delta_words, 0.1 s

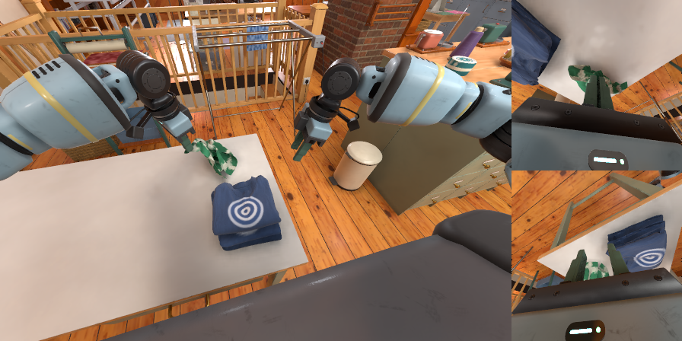R 119 361 376, -27 96 -2, -1 -3 -100, 40. L -197 349 385, 7 99 14, -71 -5 70, 3. Base. Head -15 50. Camera 1314, 0 77 64, 100 0 0

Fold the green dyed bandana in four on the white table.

R right 4 up 3 near 13 tipaway 1 tipleft 3 L left 12 up 36 near 5 tipaway 4 ccw 1 tipright 2 open 3 B500500500
